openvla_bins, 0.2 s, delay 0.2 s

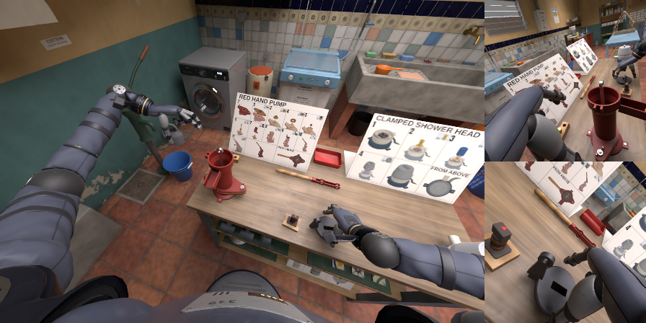R 321 238 592, 1 61 79, 15 -78 60, 96, tips 15 -12 123, 23 101 126, 6 107 125, -10 40 66, -21 39 60. L -211 -101 594, 42 78 45, -87 49 -3, 96, tips 15 12 123, 24 -105 124, 6 -107 125, -10 -40 66, -21 -39 60. Base. Head 5 50. Camera 648, 0 -64 -76

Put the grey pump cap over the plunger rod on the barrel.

128 129 129 128 128 128 255 128 128 128 128 128 128 128 128 128 128 128 128 128 128 128 128 128 128 128 128 128 255 128 128 128 128 128 128 128 128 128 128 128 128 128 128 128 128 128 128 128 128
